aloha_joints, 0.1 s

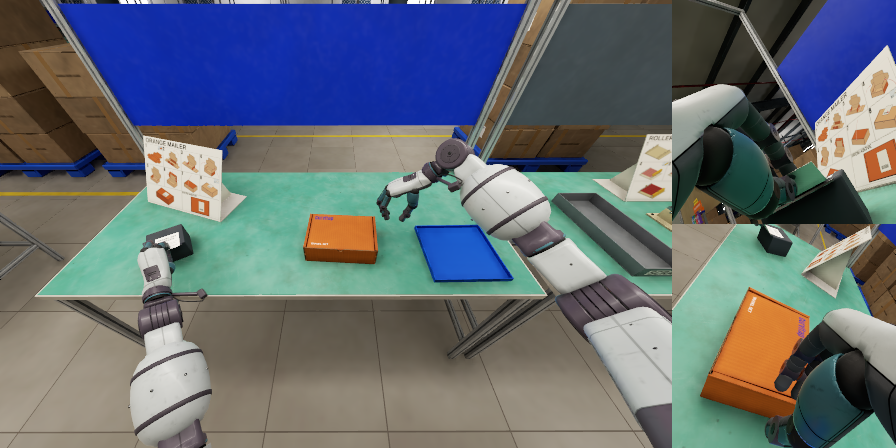R joints 65 40 -39 87 86 -81 -46, 734 -202 169, -5 4 -100, 24 97 3, 30, tips 21 33 154, 30 83 154, 6 84 154. L joints 13 0 31 106 -16 -3 19, 634 566 101, 76 46 -46, -39 -25 -89, 0, tips 22 -50 152, 30 -66 154, 5 -66 154. Torso joints 515. Base. Head 0 45. Camera 172 0 690, 71 0 -71, 0 -100 0
[0.225, -0.007, 0.547, 1.858, -0.280, -0.048, 0.324, 0.00, 0.022, -0.050, 0.152, 0.030, -0.066, 0.154, 0.005, -0.066, 0.154, 1.134, 0.698, -0.675, 1.520, 1.506, -1.417, -0.797, 0.25, 0.021, 0.033, 0.154, 0.030, 0.083, 0.154, 0.006, 0.084, 0.154, 0.515, 0.000, 0.000, 0.000, -0.002, 0.785]

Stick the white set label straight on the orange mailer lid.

[0.226, 0.011, 0.537, 1.896, -0.270, -0.098, 0.327, 0.00, 0.023, -0.057, 0.149, 0.029, -0.060, 0.152, 0.006, -0.064, 0.152, 1.134, 0.698, -0.675, 1.521, 1.506, -1.417, -0.797, 0.25, 0.021, 0.033, 0.154, 0.030, 0.083, 0.154, 0.006, 0.084, 0.154, 0.515, 0.000, 0.000, 0.000, -0.003, 0.785]
